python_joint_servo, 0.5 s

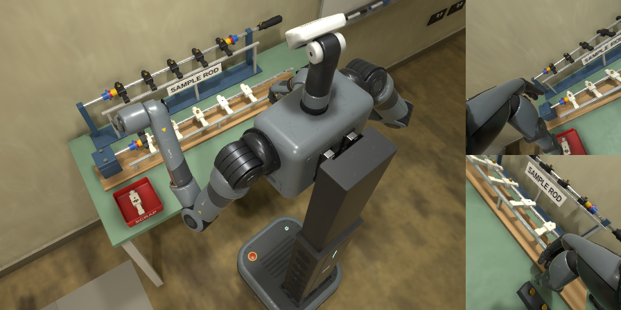R joints -20 38 -21 119 15 -49 21, 429 -263 88, -1 2 -100, 98 18 -1, 18, tips 17 30 123, 25 64 125, 6 64 125, -13 40 67. L joints 8 20 13 137 24 -109 8, 468 337 372, 0 0 -100, -100 0 0, 96, tips 17 13 122, 29 -106 123, 6 -107 125, -18 -107 121. Torso joints 834. Base. Camera -323 515 1390, 44 -30 -85, -63 -78 -4
right.servo_j([-0.345, 0.659, -0.359, 2.072, 0.261, -0.864, 0.374])
right.gripper.move(0.018)
right.move_thumb(0.017, 0.030, 0.123)
right.move_index(0.025, 0.064, 0.125)
right.move_middle(0.006, 0.064, 0.125)
right.move_ring(-0.013, 0.040, 0.067)
left.servo_j([0.145, 0.358, 0.226, 2.386, 0.419, -1.897, 0.145])
left.gripper.move(0.096)
left.move_thumb(0.017, 0.013, 0.122)
left.move_index(0.029, -0.106, 0.123)
left.move_middle(0.006, -0.107, 0.125)
left.move_ring(-0.018, -0.107, 0.121)
torso.move(0.834)
base.move(0.000, 0.000, 0.000)

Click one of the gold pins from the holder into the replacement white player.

right.servo_j([-0.459, 0.417, -0.317, 2.037, -0.104, -0.922, 0.629])
right.move_thumb(0.017, 0.030, 0.124)
right.move_ring(-0.013, 0.041, 0.067)
